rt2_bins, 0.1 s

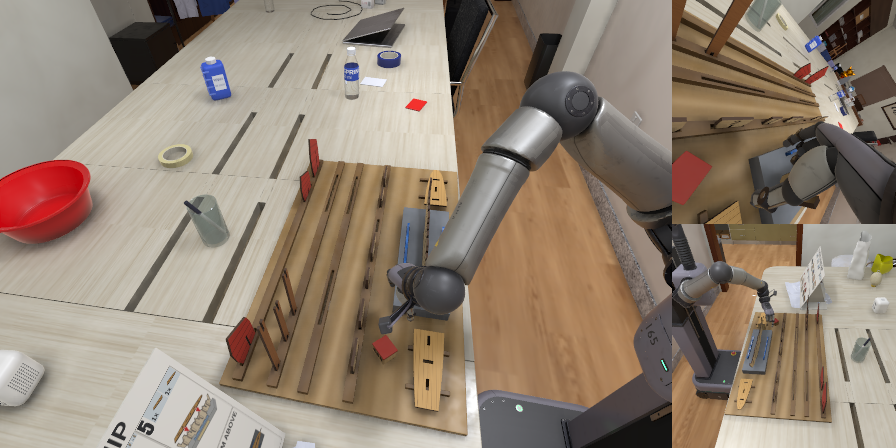R 476 -91 98, -8 -5 -100, 51 -86 0, 46, tips 13 -1 104, 12 79 106, 5 37 62, -9 34 55. Base. Camera 495 294 711, 17 -66 -73, -98 -20 -5

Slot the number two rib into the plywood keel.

0 132 129 128 130 125 110 111 128 128 128 128 128 128 128 128 128 128 128 128 128 128 128
